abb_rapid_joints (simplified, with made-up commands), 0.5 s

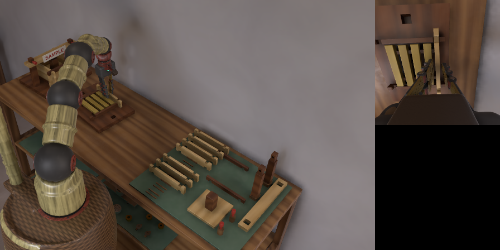R joints -38 58 16 47 -1 58 -48, 673 488 867, 3 0 -100, 100 -7 3, 24. Torso joints 249. Base. Camera -428 -868 2161, 60 45 -66, 64 -77 5
MoveAbsJ [-37.6,57.7,15.8,46.6,-1.3,58.3,-47.7], v10, fine, tool0;
g_MoveTo 23.7;
Set_torso [249.0];
Set_base [0.0,0.0,0.0];

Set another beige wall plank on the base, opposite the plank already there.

MoveAbsJ [-33.9,46.5,20.0,56.7,-1.3,54.9,-51.9], v200, fine, tool0;
g_MoveTo 27.7;
